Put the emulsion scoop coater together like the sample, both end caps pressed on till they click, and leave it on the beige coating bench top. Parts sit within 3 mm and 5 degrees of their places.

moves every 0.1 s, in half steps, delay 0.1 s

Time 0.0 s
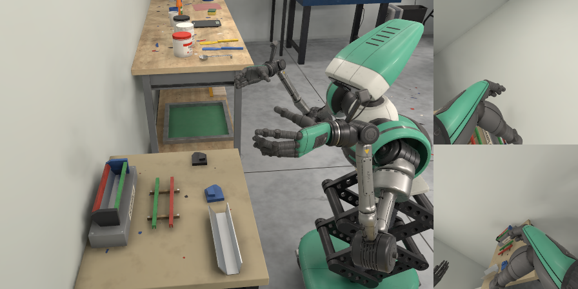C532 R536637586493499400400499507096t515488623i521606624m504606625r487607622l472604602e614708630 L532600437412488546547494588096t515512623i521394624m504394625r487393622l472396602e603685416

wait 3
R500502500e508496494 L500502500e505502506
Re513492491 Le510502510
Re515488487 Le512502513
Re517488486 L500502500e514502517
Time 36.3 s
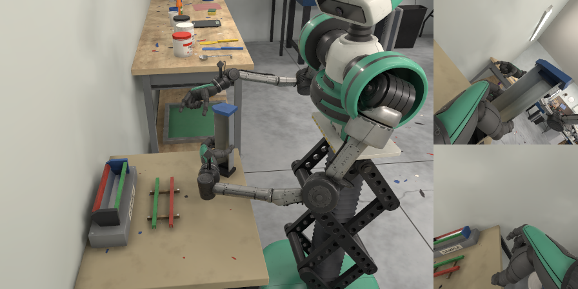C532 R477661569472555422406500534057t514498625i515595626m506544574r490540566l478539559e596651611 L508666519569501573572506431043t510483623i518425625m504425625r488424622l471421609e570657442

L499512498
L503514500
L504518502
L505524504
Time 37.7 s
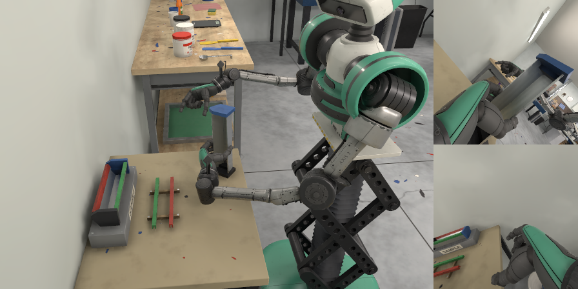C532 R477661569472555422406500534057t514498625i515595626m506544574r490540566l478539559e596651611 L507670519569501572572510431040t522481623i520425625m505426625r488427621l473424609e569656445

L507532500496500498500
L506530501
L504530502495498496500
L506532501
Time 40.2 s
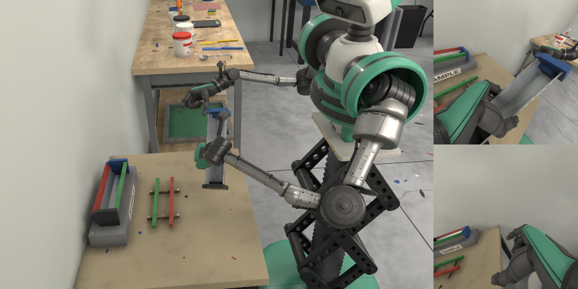C532 R477661569472555422406500534057t514498625i515595626m506544574r490540566l478539559e596651611 L502662493544567559588481456038t524479623i518425625m504426625r488427621l472426609e574643411

L495514462466490507500
L495516462465488510500
L493522463465488510500
L493526463466490507500
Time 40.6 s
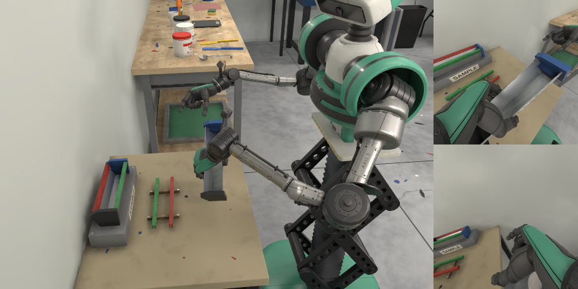C532 R477661569472555422406500534057t514498625i515595626m506544574r490540566l478539559e596651611 L500666484535583543592477469038t524479623i518425625m504426625r488427621l472426609e574638407

L493530463466490507500
L493532463464488508500
L494534465464488508500
L493534466466490507500
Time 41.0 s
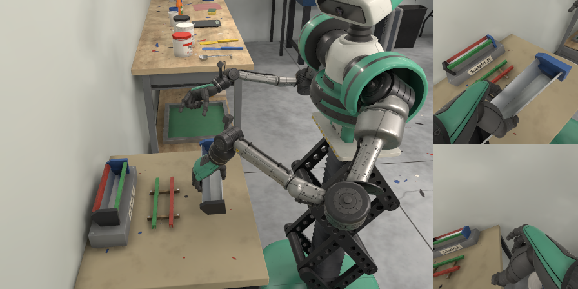C532 R477661569472555422406500534057t514498625i515595626m506544574r490540566l478539559e596651611 L498674475527594522596476483038t524479623i518425625m504426625r488427621l472426609e573636405

L492538469470490507500
L496542474475492506500
L499548481484494504500
L500550490490498503500
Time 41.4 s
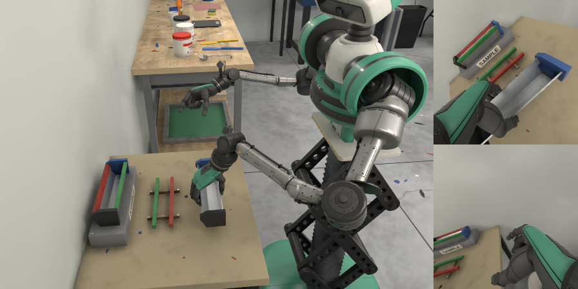C532 R477661569472555422406500534057t514498625i515595626m506544574r490540566l478539559e596651611 L497683468522598504597479494038t524479623i518425625m504426625r488427621l472426609e573637406

L500540497
L500528500
L500514500
hold
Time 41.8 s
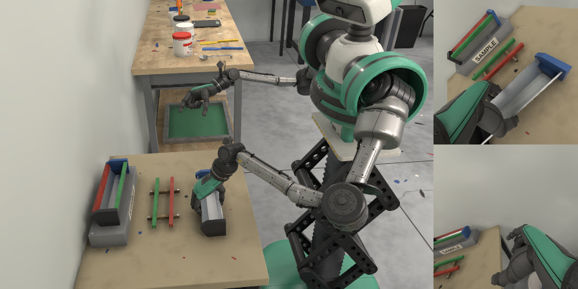C532 R477661569472555422406500534057t514498625i515595626m506544574r490540566l478539559e596651611 L497691467521598501598479495038t524479623i518425625m504427625r488427621l472426609e574639407

L500500500
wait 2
Lt498473493i501516497m500508498r500503500l501502500
Lt500499500i500501500m500501500r500501500l500500501
Lt500501500i500499500m500499500r500499500l500499500
L500498500t500501500i500498500m500498500r500498500l500498500
Lt500501500i500498500m500498500r500497500l500497499
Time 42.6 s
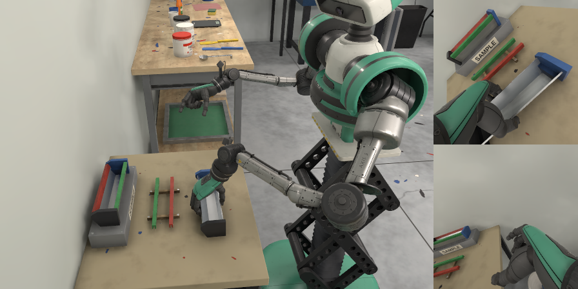C532 R477661569472555422406500534057t514498625i515595626m506544574r490540566l478539559e596651611 L497691467521598501598479495043t525482623i518423625m504425625r487427621l472425609e574639407

L500496500t500501500i500498500m500497500r500497500l500497500
L500496500t496509500i501491500m500492500r500491500l501491500
L500496500t494513501i502484500m500487500r500486500l501486500
Lt493514501i502484500m500487500r500486500l501487499
